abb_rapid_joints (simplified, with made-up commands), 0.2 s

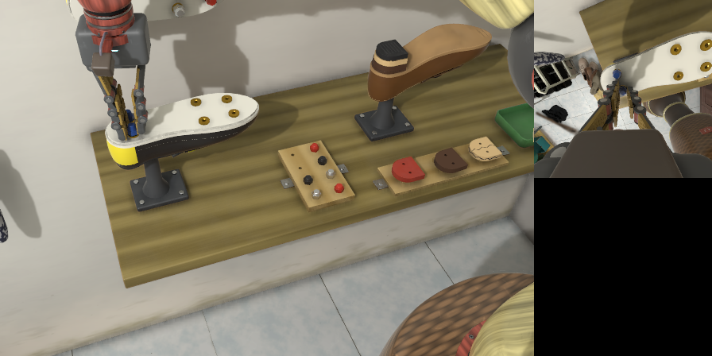R joints -23 26 26 74 0 54 46, 645 264 192, 0 1 -100, -38 -92 -1, 14. Torso joints 245. Camera -60 391 787, 61 -32 -72, -45 -89 1
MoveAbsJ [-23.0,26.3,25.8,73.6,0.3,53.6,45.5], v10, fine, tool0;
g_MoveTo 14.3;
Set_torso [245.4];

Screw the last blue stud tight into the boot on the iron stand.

MoveAbsJ [-23.1,26.4,25.8,73.6,0.3,53.7,45.6], v10, fine, tool0;
g_MoveTo 29.3;
